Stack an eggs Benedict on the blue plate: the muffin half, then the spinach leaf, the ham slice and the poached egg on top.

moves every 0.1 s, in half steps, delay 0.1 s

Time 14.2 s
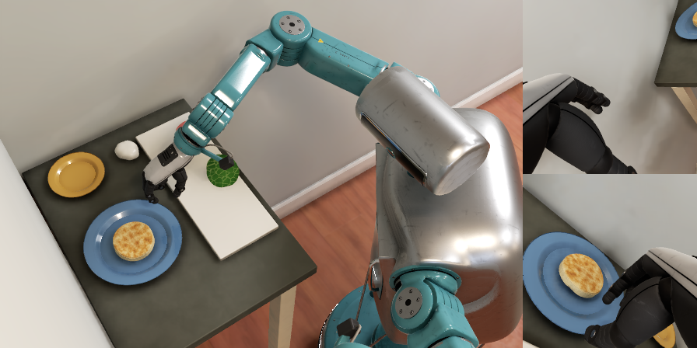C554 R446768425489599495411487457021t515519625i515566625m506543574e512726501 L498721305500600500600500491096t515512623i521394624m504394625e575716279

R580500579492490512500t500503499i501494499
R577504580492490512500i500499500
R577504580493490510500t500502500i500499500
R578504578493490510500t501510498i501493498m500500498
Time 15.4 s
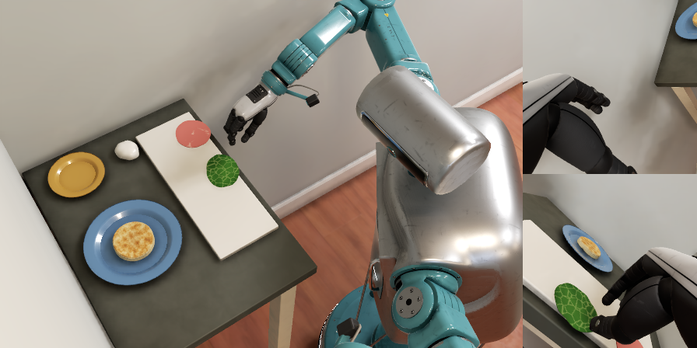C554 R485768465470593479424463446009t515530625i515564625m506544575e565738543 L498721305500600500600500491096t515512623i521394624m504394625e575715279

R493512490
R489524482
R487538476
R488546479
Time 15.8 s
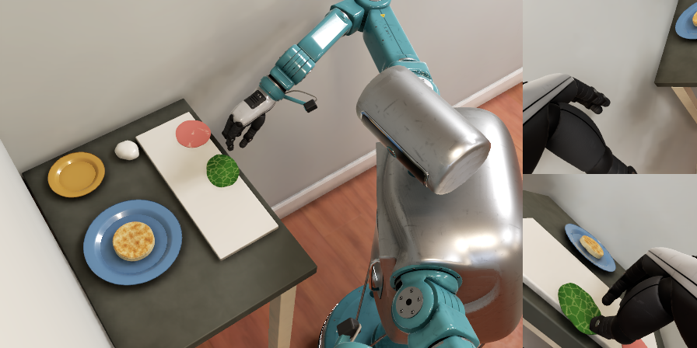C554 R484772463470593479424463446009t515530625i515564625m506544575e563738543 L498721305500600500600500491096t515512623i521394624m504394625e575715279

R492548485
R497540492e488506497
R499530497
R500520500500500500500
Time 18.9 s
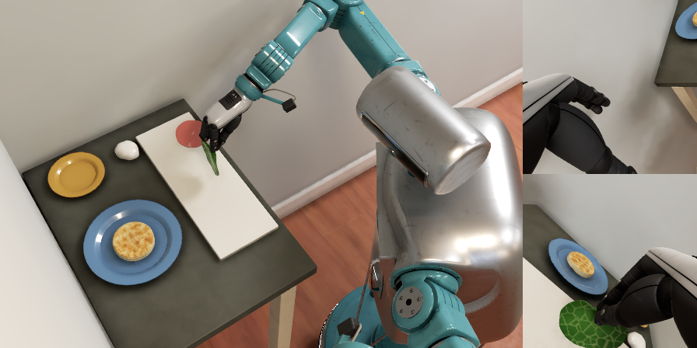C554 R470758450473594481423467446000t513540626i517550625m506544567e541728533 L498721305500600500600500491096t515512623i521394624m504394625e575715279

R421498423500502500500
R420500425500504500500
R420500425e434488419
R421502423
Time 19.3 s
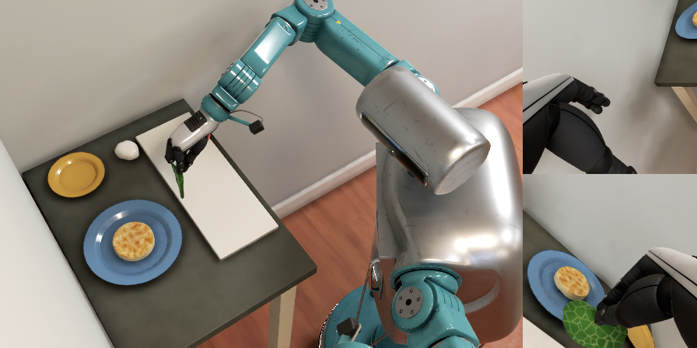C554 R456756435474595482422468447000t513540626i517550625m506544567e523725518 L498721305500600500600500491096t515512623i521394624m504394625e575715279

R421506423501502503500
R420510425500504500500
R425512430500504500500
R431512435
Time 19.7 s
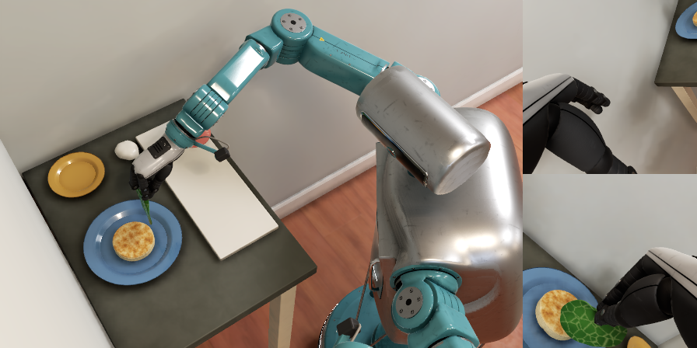C554 R437757417474595483420469448000t513540626i517550625m506544567e511724498 L498721305500600500600500491096t515512623i521394624m504394625e575715279

R441512446501502503500
R451508457
R465506471499502502500
R478504481
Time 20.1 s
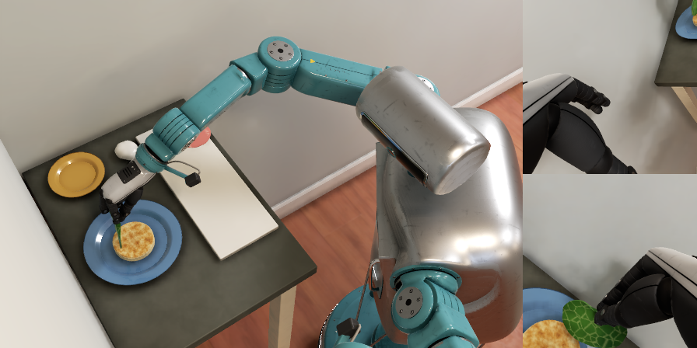C554 R425759406474595484419469449000t513540626i517550625m506544567e505727480 L498721305500600500600500491096t515512623i521394624m504394625e575715279

R489504490
R495502497
hold
R500500500
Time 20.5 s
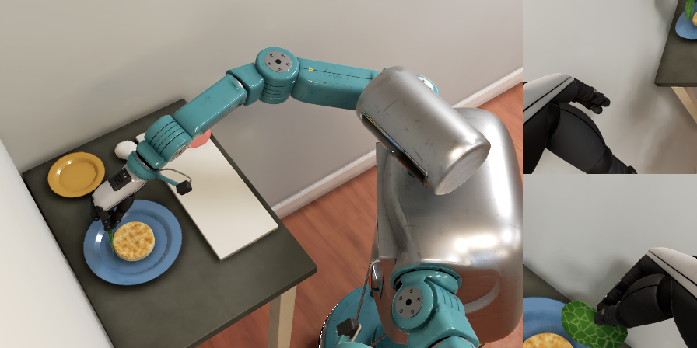C554 R422760403474595483419469450000t513540626i517550625m506544567e504728475 L498721305500600500600500491096t515512623i521394624m504394625e575715279

hold
hold
hold
hold
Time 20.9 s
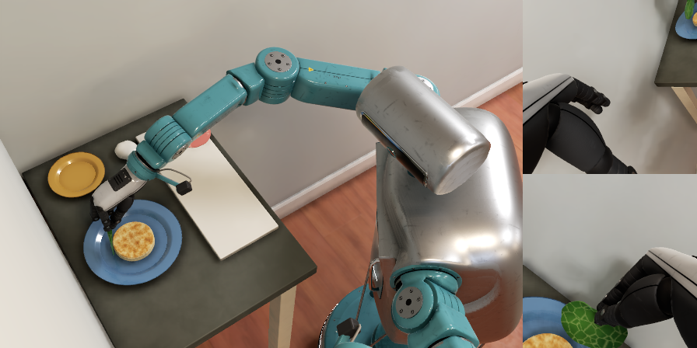C554 R422760403474595483419469450000t513540626i517550625m506544567e504728475 L498721305500600500600500491096t515512623i521394624m504394625e575715279

hold
hold
hold
hold
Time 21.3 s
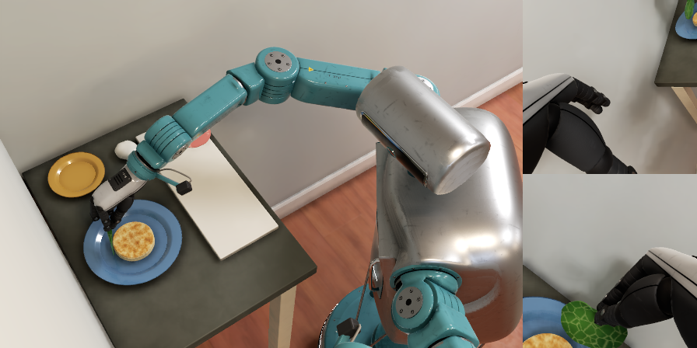C554 R422760403474595483419469450000t513540626i517550625m506544567e504728475 L498721305500600500600500491096t515512623i521394624m504394625e575715279

hold
hold
hold
hold
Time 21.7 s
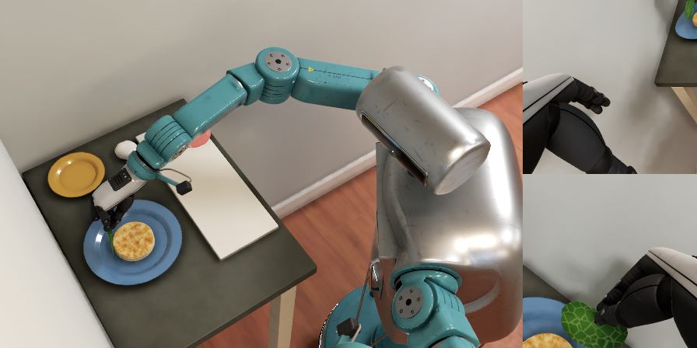C554 R422760403474595483419469450000t513540626i517550625m506544567e504728475 L498721305500600500600500491096t515512623i521394624m504394625e575715279

R506508501
R514518502
R524522509
R530522516
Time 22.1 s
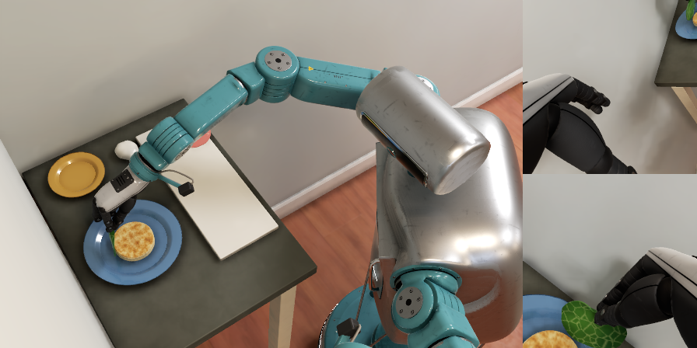C554 R423762403474595483419469450000t513540626i517550625m506544567e504729477 L498721305500600500600500491096t515512623i521394624m504394625e575715279

R531524519
R531528519501500498500
R530532516
R525534516
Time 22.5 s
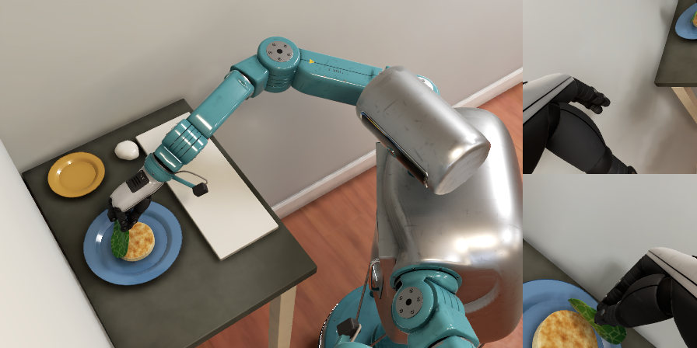C554 R429766406473595483419468450000t513540626i517550625m506544567e506729485 L498721305500600500600500491096t515512623i521394624m504394625e575715279

R522532515
R517530510
R512528508
R508524506
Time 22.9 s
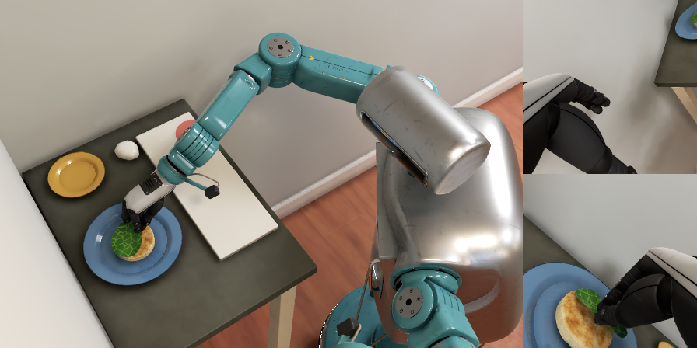C554 R434773409474595484419469450000t513540626i517550625m506544567e507732491 L498721305500600500600500491096t515512623i521394624m504394625e575715279

R505514503
hold
hold
R500500500
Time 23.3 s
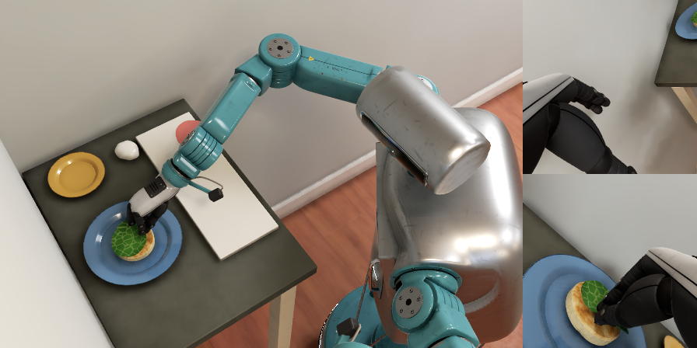C554 R436777410474595484419469450000t513540626i517550625m506544567e507734492 L498721305500600500600500491096t515512623i521394624m504394625e575715279

hold
Rt503508498i501496499m500500501
R500498500t502497500i499507501m500500503
R503496504t502484500i498519501m500500506
R505494504t503483499i498523500m500500506
R508490506t501483498i499519498
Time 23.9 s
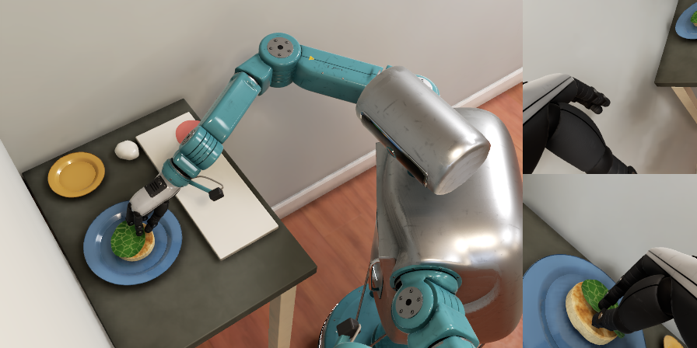C554 R436776410474595484419469450005t515532626i516560627m506543572e507733492 L498721305500600500600500491096t515512623i521394624m504394625e575715279

R510486507i500510499
R509474504
R507460503t500498500
R510462520e511472518
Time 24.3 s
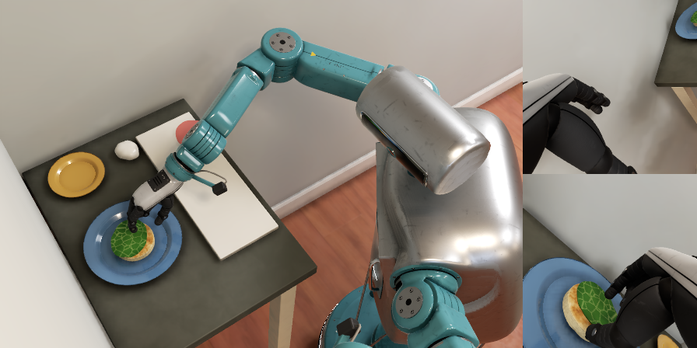C554 R438772412474595484419469450025t515520624i515575626m506544574e508732494 L498721305500600500600500491096t515512623i521394624m504394625e575715279

R521480550500502500500
R529494580500506500500
R534500597501508498500
R538500604501506498500
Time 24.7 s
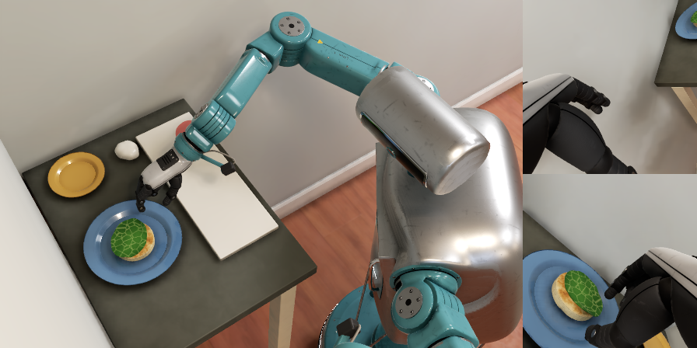C554 R442768424473595484418469452025t515519624i515575626m506544574e512728503 L498721305500600500600500491096t515512623i521394624m504394625e575715279

R540502605501506498500
R540500605501506498500
R538500604502506496500e572500573
R538500604502508496500e575498566
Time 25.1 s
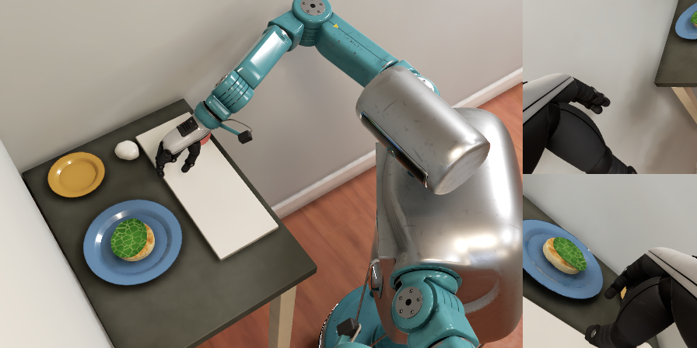C554 R451768446473595486416470456025t515519624i515575626m506544574e525729521 L498721305500600500600500491096t515512623i521394624m504394625e575715279

R538500604501508498500
R540500605501506498500
R540500605501506498500
R537500601501506498500
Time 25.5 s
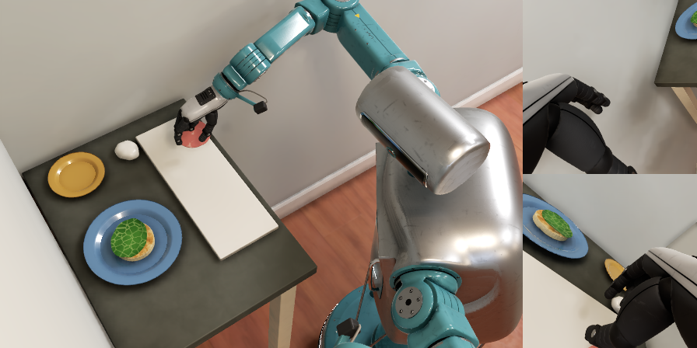C554 R459768468474596488413471460025t515519624i515575626m506544574e542731534 L498721305500600500600500491096t515512623i521394624m504394625e575716279

R533500595501506498500
R529500580501506498500
R523500559
R514498537501502498500
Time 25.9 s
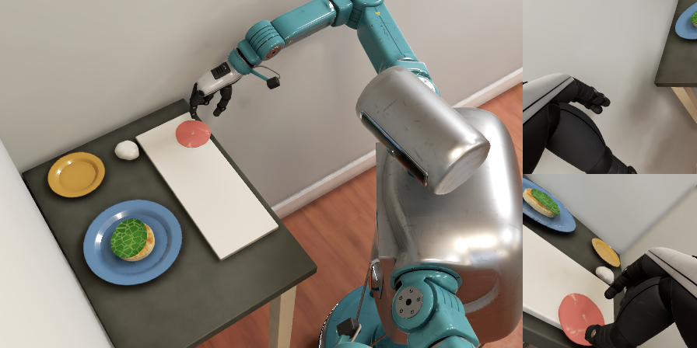C554 R466768486474596489411472464025t515519624i515575626m506544574e558735541 L498721305500600500600500491096t515512623i521394624m504394625e575715279

hold
R500500504
hold
hold
R492512489
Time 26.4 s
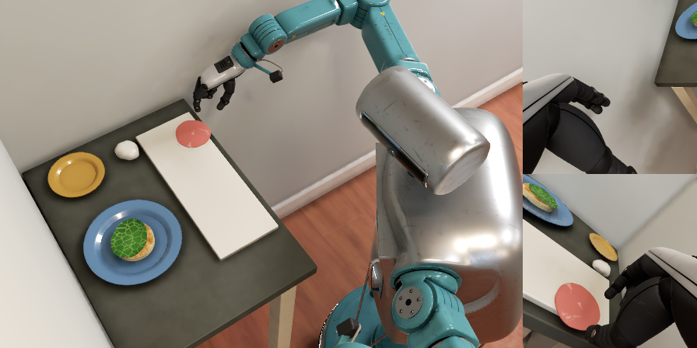C554 R467768490474596489411472464025t515519624i515575626m506544574e562736543 L498721305500600500600500491096t515512623i521394624m504394625e575715279

R484524482
R481540480
R484548482e478502494
R491548487e485500495
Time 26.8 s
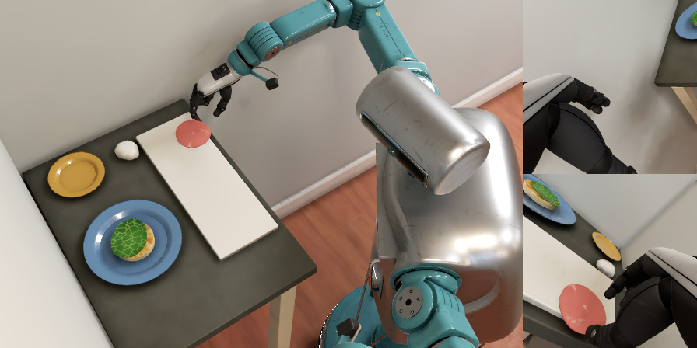C554 R465771487474596490411472464025t515519624i515575626m506544574e558736542 L498721305500600500600500491096t515512623i521394624m504394625e575715279

R496540494e494508499
R500530500e496508498
R500522500
R496508498
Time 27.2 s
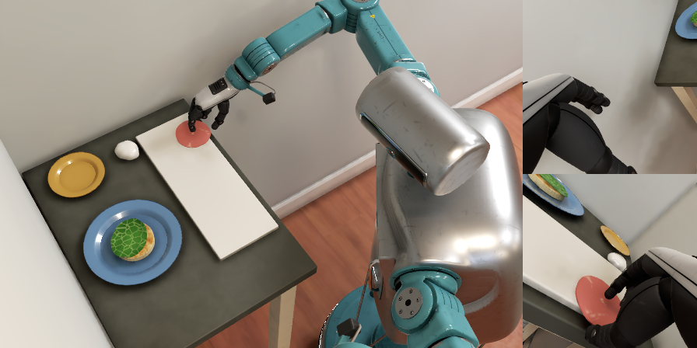C554 R463782485475596490411473464025t515519624i515575626m506544574e556738541 L498722305500600500600500491096t515512623i521394624m504394625e575716279

R495506497
hold
R498500499
R500498500
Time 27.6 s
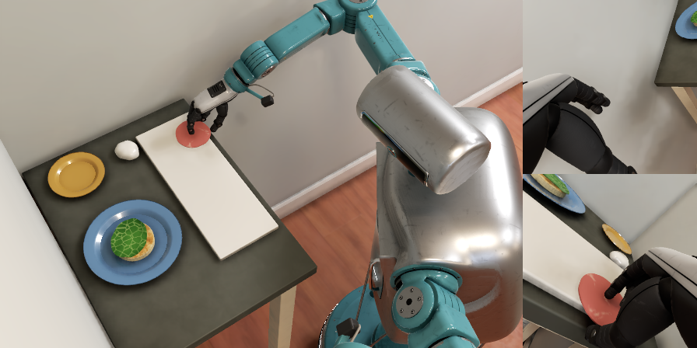C554 R462783485474596489411472464025t515519624i515575626m506544574e555738541 L498721305500600500600500491096t515512623i521394624m504394625e575715278

hold
hold
Rt500506500i500494500
R498500499
Ri500494500
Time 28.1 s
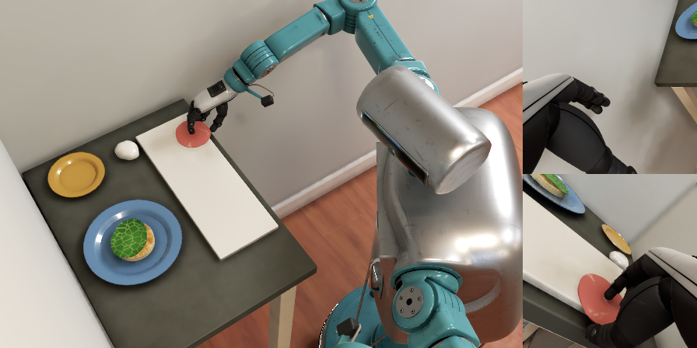C554 R462783485474596490411472464021t515521624i515572626m506544574e555738541 L498721305500600500600500491096t515512623i521394624m504394625e575715278

Rt500504500i500494500
Rt500504500i500494500
Rt500504500i500493500
Rt500504500i500493500
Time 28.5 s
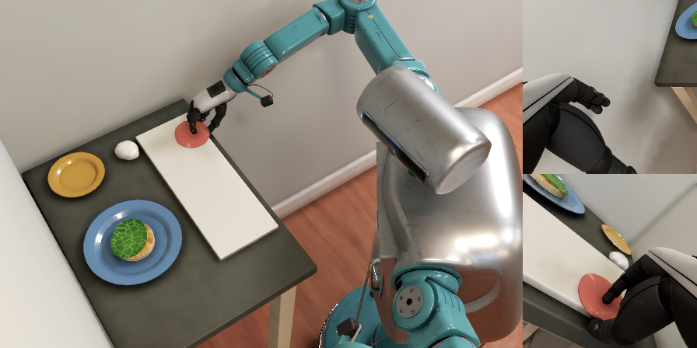C554 R462783485474596489411472464013t515527624i515566626m506544574e555737541 L498721305500600500600500491096t515512623i521394624m504394625e575715278

Rt500505500i501492499
Ri501491499
Rt500505500i501491499
Rt500505500
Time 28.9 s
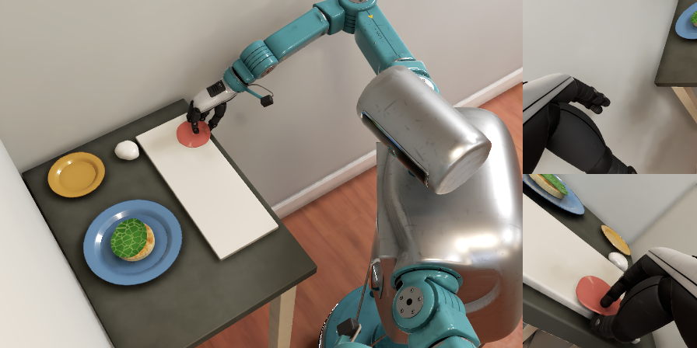C554 R462782485474596489411472464005t515532624i516560626m506544574e555737541 L498721305500600500600500491096t515512623i521394624m504394625e575715278

Rt500505500i501498499
Rt500501500i501495499
Rt500505498i501491497m500500498
R500504500501500498500i501490498m500500497
R500502500503500495500m500500497
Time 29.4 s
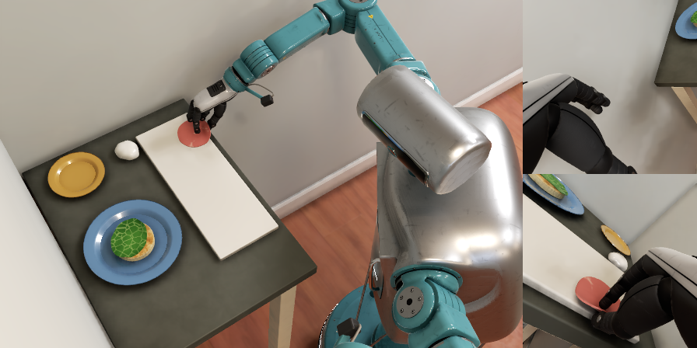C554 R462782485474596489411472464001t515534625i516558626m506544574e555737541 L498721305500600500600500491096t515512623i521394624m504394625e575715278

R500500500504500491500m500500497
R500498500505500489500m500500497
R502498501504500486500m500500497
R502496501504500486500
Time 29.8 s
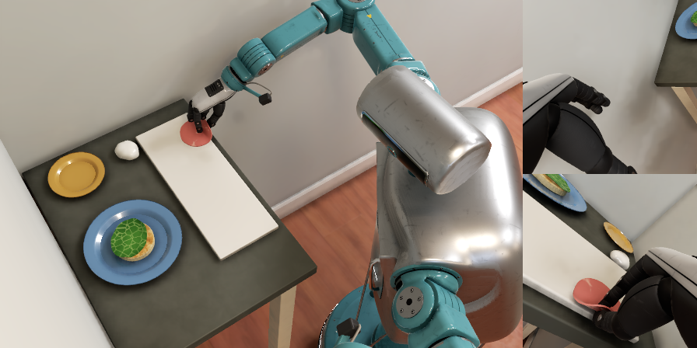C554 R462782485478597491410476464000t515537624i516552626m507544570e553736540 L498721305500600500600500491096t515512623i521394624m504394625e575715278

R504496502504500491500
R504498502503500493500m500500499
R504498502
R504500502
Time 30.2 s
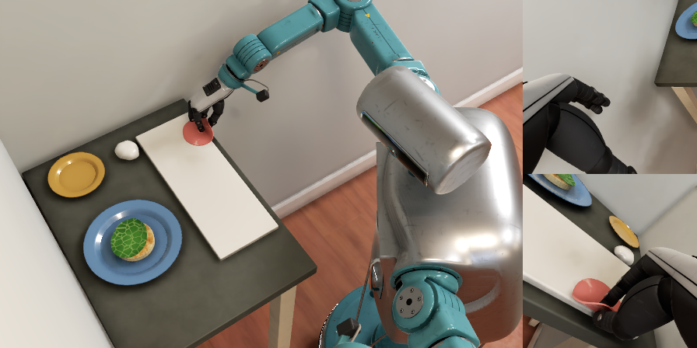C554 R463781485486599494408485463000t516537624i517552626m507544568e551735539 L498721305500600500600500491096t515512623i521394624m504394625e575715278

R502500501
R500498500
R500494500
R500490500
